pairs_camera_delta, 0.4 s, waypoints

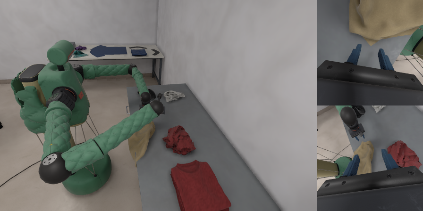R -18 34 1059, -2 9 100, 100 6 1, 61. L -121 96 1470, -5 81 59, -97 10 -22, 47. Base. Camera 1814, 5 -81 -58

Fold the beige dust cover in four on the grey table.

R: position x=+0 y=+0 z=+0 | L: position x=-2 y=+51 z=+34 rotation rx=+0.3 ry=-3.5 rz=-2.4 | base forward=+0 left=+0 turn_left=+0.0
